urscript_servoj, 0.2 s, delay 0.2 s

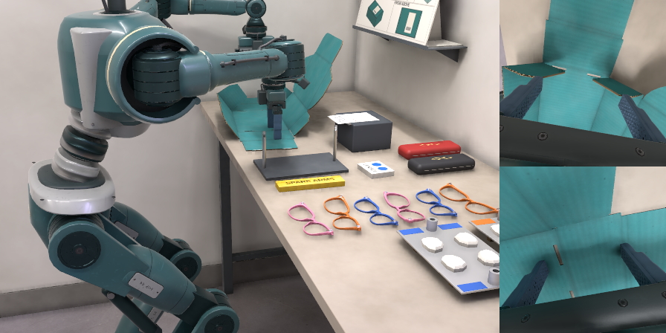R joints 89 -10 -99 62 -87 82 -91, 461 123 15, 1 0 -100, -29 -96 0, 100. L joints 114 53 -117 78 106 -85 -86, 522 376 118, 0 0 -100, 96 -29 0, 105. Torso joints 255. Base. Camera -207 -1229 484, 37 85 -36, 91 -40 -1
servoj([1.5545, -0.1825, -1.7249, 1.0820, -1.5216, 1.4302, -1.5853]) # right
rq_move(24) # right
servoj([1.9845, 0.9288, -2.0430, 1.3636, 1.8421, -1.4911, -1.5029]) # left
rq_move(11) # left
set_torso([0.255])
set_base([0.000, 0.000, 0.0000])

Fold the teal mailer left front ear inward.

servoj([1.5266, -0.1911, -1.7452, 1.0655, -1.5313, 1.4122, -1.5827]) # right
rq_move(23) # right
servoj([1.9284, 0.8100, -2.0485, 1.1916, 1.8863, -1.5993, -1.5529]) # left
rq_move(0) # left
set_torso([0.254])
